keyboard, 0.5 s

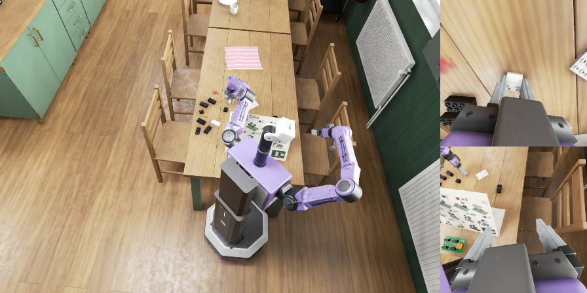R 654 1340 1001, -14 76 63, 98 0 21, 94. L 146 1662 1511, 0 100 0, 80 0 -60, 30. Base. Camera 2431, 3 84 55, 100 -4 0

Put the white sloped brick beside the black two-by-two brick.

L> a29 r39 s20 q1 x30
